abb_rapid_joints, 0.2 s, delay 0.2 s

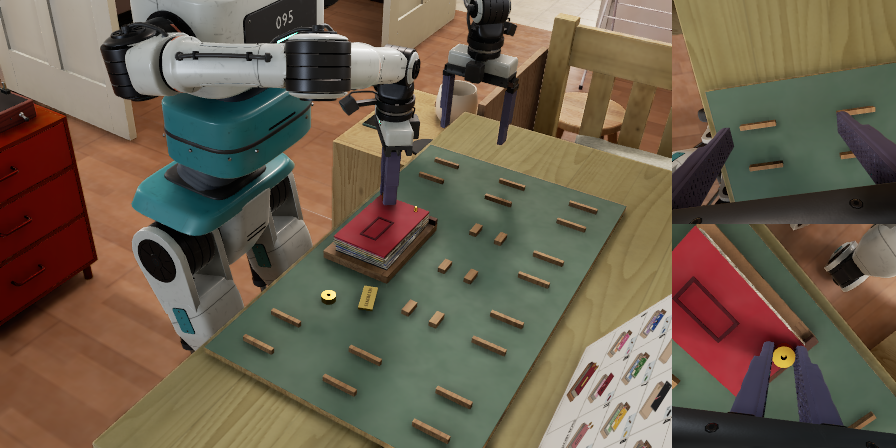R joints 102 -3 -109 100 -81 68 60, 324 75 74, -1 0 -100, -63 78 1, 23. L joints 92 76 -96 120 -91 87 -46, 374 343 106, 0 0 -100, 100 -1 0, 117. Torso joints 377. Base. Camera 863 -970 844, -43 69 -58, 84 54 1
T_ROB_R: MoveAbsJ [102.1,-3.2,-109.2,100.0,-80.5,68.5,60.4], vmax, fine, tool0;
T_ROB_R: g_MoveTo 23.4;
T_ROB_L: MoveAbsJ [92.4,75.5,-96.0,119.8,-91.4,86.7,-46.5], vmax, fine, tool0;
T_ROB_L: g_MoveTo 116.8;
Set_torso [376.8];
Set_base [0.0,0.0,0.0];

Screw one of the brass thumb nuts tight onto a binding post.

T_ROB_R: MoveAbsJ [105.1,-4.6,-112.5,100.2,-78.1,64.6,115.0], vmax, fine, tool0;
T_ROB_R: g_MoveTo 13.2;
T_ROB_L: MoveAbsJ [92.3,75.5,-96.1,119.7,-91.4,86.6,-46.5], vmax, fine, tool0;
Set_base [0.1,0.0,0.0];
